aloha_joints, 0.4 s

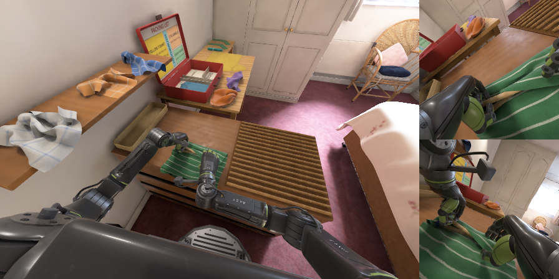R joints 32 5 -84 94 -38 -77 99, 441 118 736, 54 26 -80, 84 -8 54, 30, tips 15 24 124, 21 69 126, 4 69 125, -13 69 121, -28 72 109. L joints 17 34 -22 99 31 -64 18, 507 243 704, 0 -8 -100, -99 14 -1, 0, tips 17 -35 106, 19 -56 108, 6 -43 64, -10 -41 57, -22 -41 52. Torso joints 349. Base. Head 12 50. Camera 97 18 1313, 63 13 -77, 21 -98 0
[0.288, 0.592, -0.377, 1.731, 0.542, -1.117, 0.313, 0.00, 0.017, -0.035, 0.106, 0.019, -0.056, 0.108, 0.006, -0.043, 0.064, -0.010, -0.041, 0.057, -0.022, -0.041, 0.052, 0.551, 0.094, -1.462, 1.649, -0.671, -1.336, 1.722, 0.31, 0.015, 0.024, 0.124, 0.021, 0.069, 0.126, 0.004, 0.069, 0.125, -0.013, 0.069, 0.121, -0.028, 0.072, 0.109, 0.349, 0.000, 0.000, 0.000, 0.208, 0.872]

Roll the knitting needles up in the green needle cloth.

[0.295, 0.599, -0.372, 1.760, 0.547, -1.148, 0.325, 0.00, 0.018, -0.040, 0.102, 0.020, -0.050, 0.104, 0.006, -0.044, 0.063, -0.011, -0.043, 0.056, -0.021, -0.041, 0.052, 0.551, 0.094, -1.462, 1.649, -0.671, -1.336, 1.722, 0.32, 0.015, 0.024, 0.124, 0.021, 0.069, 0.126, 0.004, 0.068, 0.125, -0.013, 0.069, 0.121, -0.028, 0.072, 0.109, 0.349, 0.000, 0.000, 0.000, 0.206, 0.872]
